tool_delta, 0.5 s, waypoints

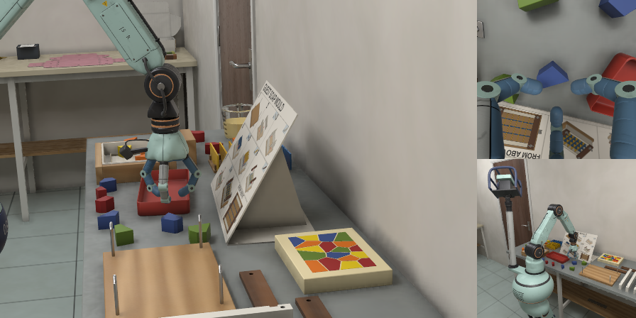R -164 516 1607, 0 100 1, 9 -1 100, 41, tips 0 -28 133, 25 14 133, -24 14 133. Base. Camera 586, -1 26 97, 100 3 0

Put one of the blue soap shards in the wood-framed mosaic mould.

R497490516501500497501t500500500i500500500m500500500 B500500500
